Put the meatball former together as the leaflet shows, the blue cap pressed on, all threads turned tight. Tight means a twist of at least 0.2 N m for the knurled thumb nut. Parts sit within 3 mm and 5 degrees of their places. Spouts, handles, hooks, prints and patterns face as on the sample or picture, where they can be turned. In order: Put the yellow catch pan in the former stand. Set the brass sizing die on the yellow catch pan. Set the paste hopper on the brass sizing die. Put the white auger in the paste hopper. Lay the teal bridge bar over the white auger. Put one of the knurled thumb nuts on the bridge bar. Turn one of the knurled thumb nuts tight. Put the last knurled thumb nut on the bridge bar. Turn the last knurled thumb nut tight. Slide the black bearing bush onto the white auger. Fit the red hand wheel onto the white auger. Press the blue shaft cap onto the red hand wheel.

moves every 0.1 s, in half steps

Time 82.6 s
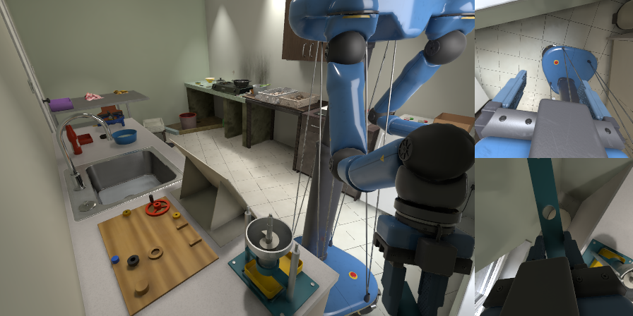C528 R560589295491593465403500524035e574577383 L695643439503600490405500470094e675586523

B491493500
B487491500
B483488499
R495496504 B480486499
B477484500
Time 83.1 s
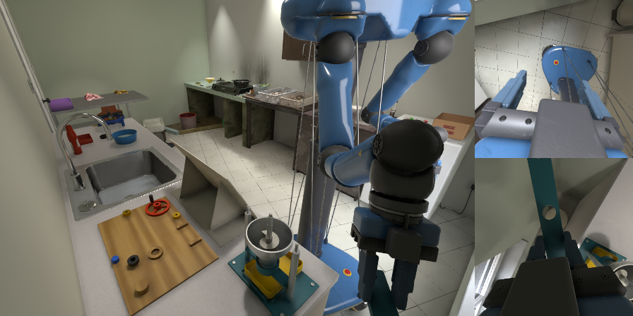C528 R552589301491593465403500524035e567577389 L687643445503600490405500470094e667586529

B474482500
B470479500
B468477499
B466476499
B463474499
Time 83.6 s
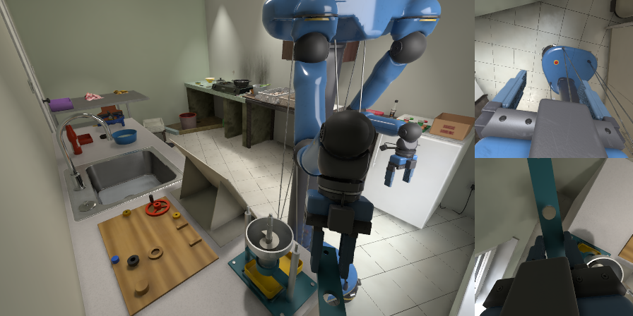C528 R535589314491593465403500525035e550577401 L671643457502600490405500470094e651586541

B461473500
B459471500
B458470499
B457470499
B456470499
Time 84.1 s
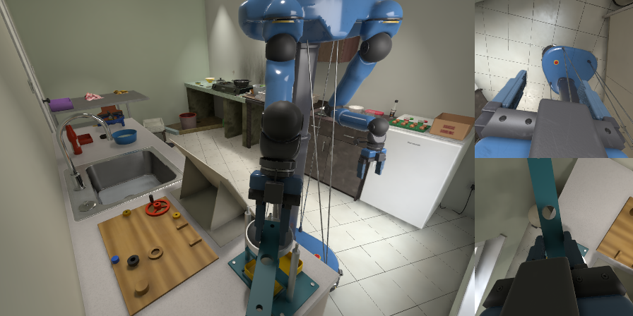C528 R512589331491593465403500525035e528577418 L648643474503600490404500470094e629586558

B456469500
B456468500
B456468499
B455469499
B456470499
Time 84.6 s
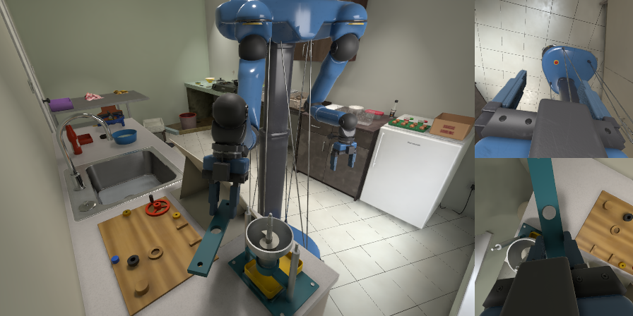C528 R488589350491593465403500525035e504577437 L624643493503600490404500471094e605586576

B458470499
B459471499
B461473500
B463474500
B465475500
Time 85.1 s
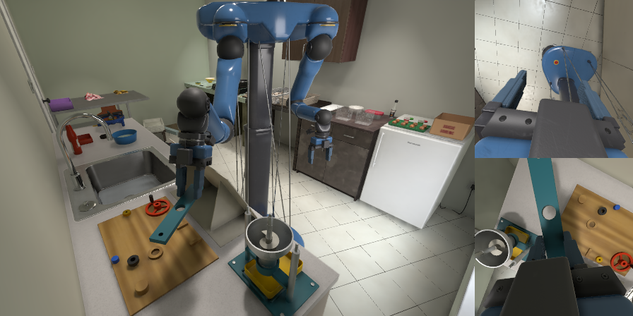C528 R466589367491593465403500525035e482577454 L602642509503599490404500471094e584586593

B467477499
B470479499
B473481499
B476483500
B479485500
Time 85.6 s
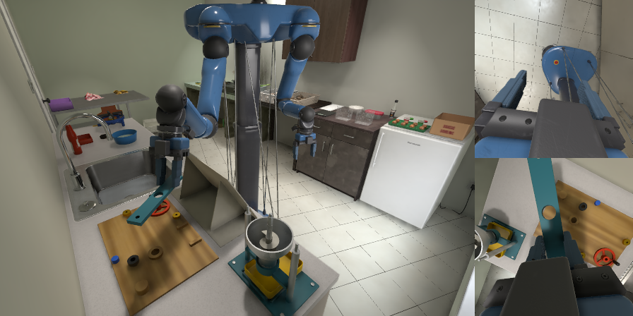C528 R450588379491593465403500525035e466577466 L587642522503599490404500471094e568586605

B482487500
B486490500
B490493500
B493496500
hold
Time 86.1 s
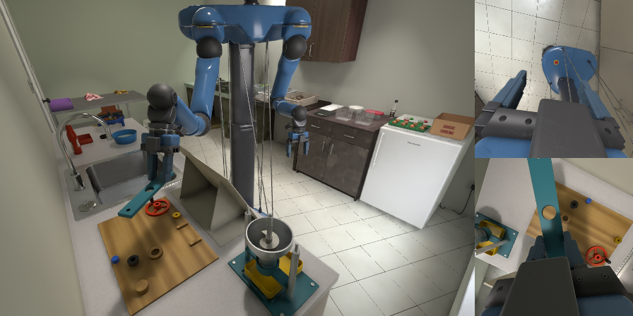C528 R443589385491593465403500525035e459577472 L580642527503599490404500471094e561586611

hold
hold
hold
hold
hold
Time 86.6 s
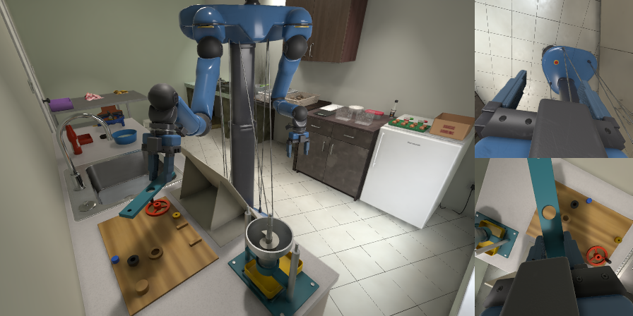C528 R443589384491593465403500525035e459577472 L580643527502600490404500471094e561586611

hold
hold
hold
hold
R514496497500494500500
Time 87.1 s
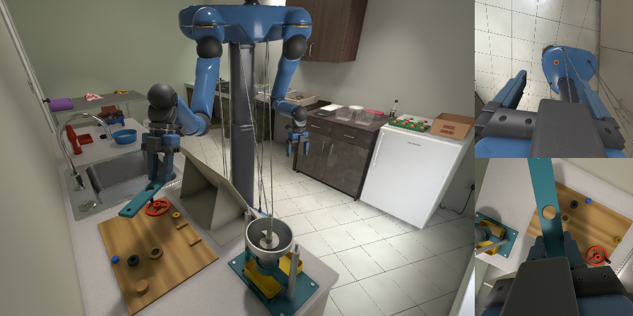C528 R443589385491593465403500525035e459577472 L580643527503600490404500471094e561586611

R528494493500488500500
R546492489500482500500
R559488484498478501500
R574484479498472501500
R584482476500468500500
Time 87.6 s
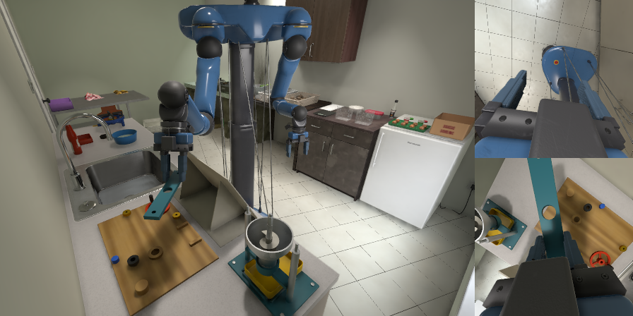C528 R457586381497593464400500507035e464575469 L580642527503599490404500471094e561586611

R590484474498468501500
R591484473497468499500
R590490474497468499500
R588496475497468499500
R587504477500466500500
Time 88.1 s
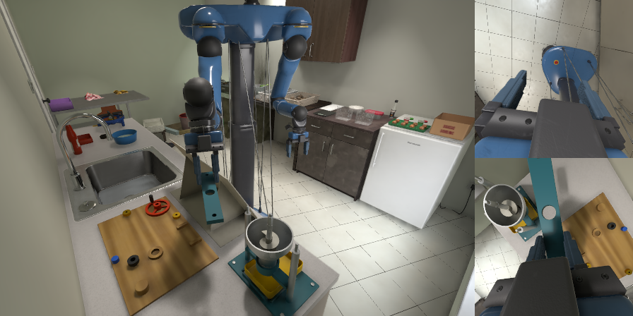C528 R482584373508593464403499476035e473569463 L580643527503600490404500471094e561586611

R585508478500466500500
R583512479499466498500
R582514480499466498500
R572514483498470501500
R563514487498474501500
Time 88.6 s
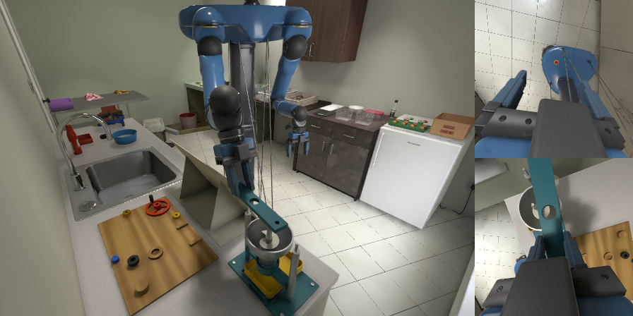C528 R504588367519593469416499446035e481562459 L580643527503600490404500471094e561586611

R547512490500480500500
R530510494500488500500
R514512497499494498500
R503514501
R498508501
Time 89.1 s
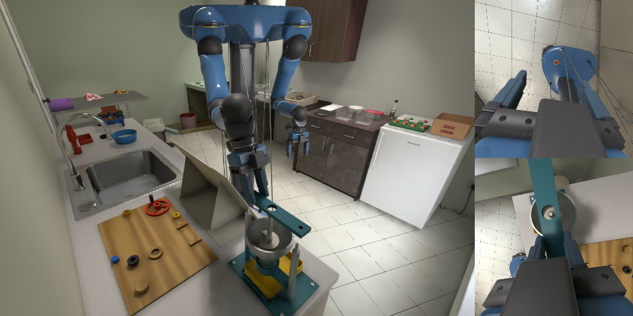C528 R512592366522593472422500437035e484560458 L580643527502600490404500471094e561586611

hold
hold
hold
R498510501
R498524501
